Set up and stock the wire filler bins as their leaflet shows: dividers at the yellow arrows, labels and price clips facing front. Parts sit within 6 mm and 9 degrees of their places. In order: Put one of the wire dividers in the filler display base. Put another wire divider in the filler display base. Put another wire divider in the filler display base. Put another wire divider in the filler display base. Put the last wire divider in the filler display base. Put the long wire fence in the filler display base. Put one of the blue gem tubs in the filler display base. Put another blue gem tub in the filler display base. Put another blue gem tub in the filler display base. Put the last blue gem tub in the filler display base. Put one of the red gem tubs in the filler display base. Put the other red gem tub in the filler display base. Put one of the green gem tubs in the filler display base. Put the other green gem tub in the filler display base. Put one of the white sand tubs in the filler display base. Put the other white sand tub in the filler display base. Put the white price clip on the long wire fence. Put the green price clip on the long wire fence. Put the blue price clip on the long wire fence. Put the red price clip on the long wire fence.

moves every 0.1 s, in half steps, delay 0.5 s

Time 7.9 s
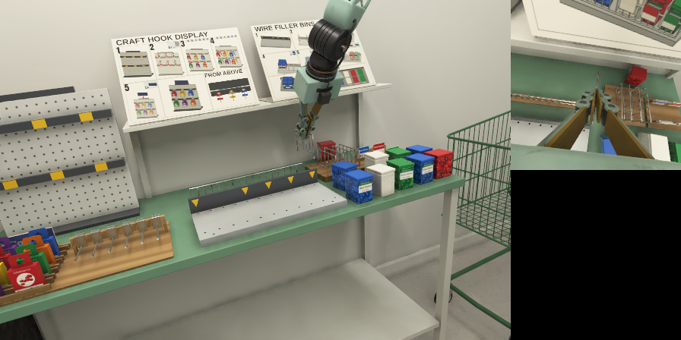C518 R531559514483582554595499531002e612398433

R399500414
R399500417501498504500
R399500417
R399500417
R397500416
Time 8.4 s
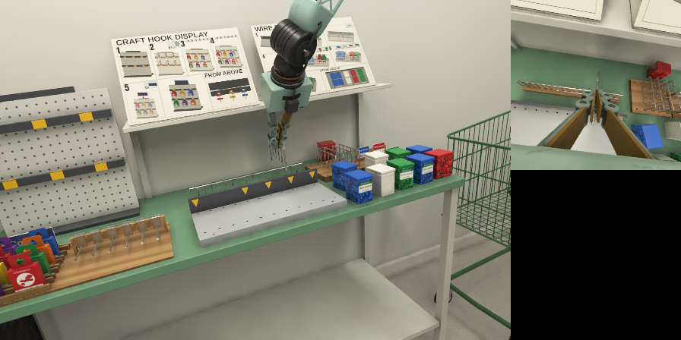C518 R505559492483582554595499531002e598405418

R397500416
R399502417
R400502419
R405510422
R428544445
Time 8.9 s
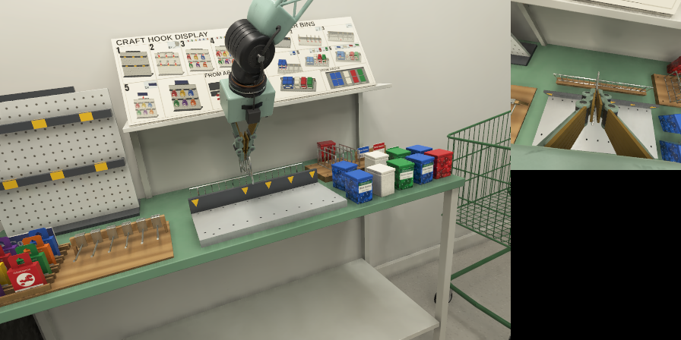C518 R479559470483582554595499531002e585417405

R454578470
R479586493
R494566499
R501538502
R502524503
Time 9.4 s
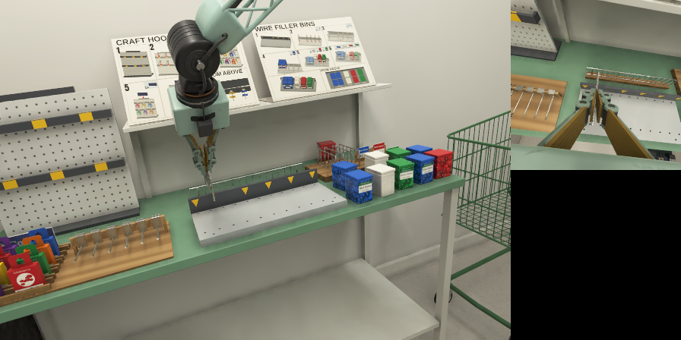C518 R454559449484583554595499531002e571435392

hold
R501502502
hold
hold
hold
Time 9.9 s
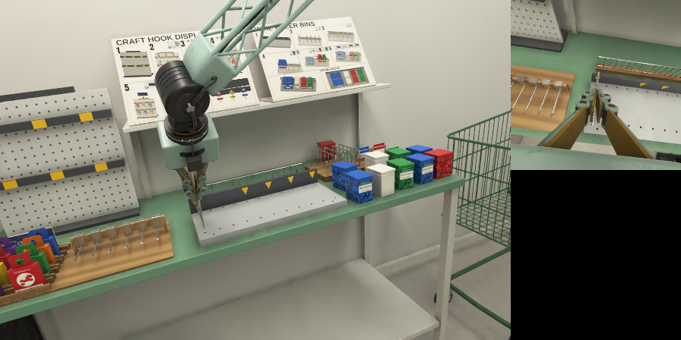C518 R447576445482581555595500532002e565448389

R498504504
R496510511
R497516510
R498518504
hold
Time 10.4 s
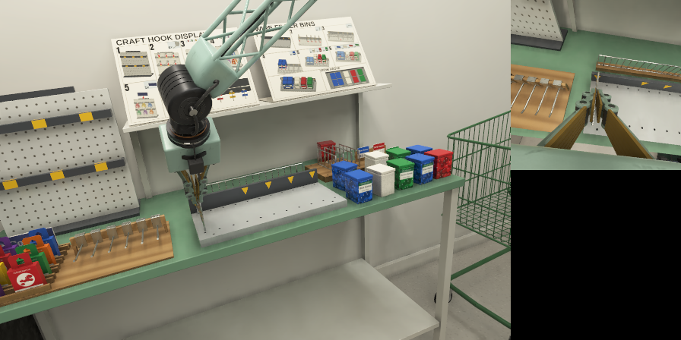C518 R448577445481582554595500532002e565448390

hold
hold
hold
hold
R500508500
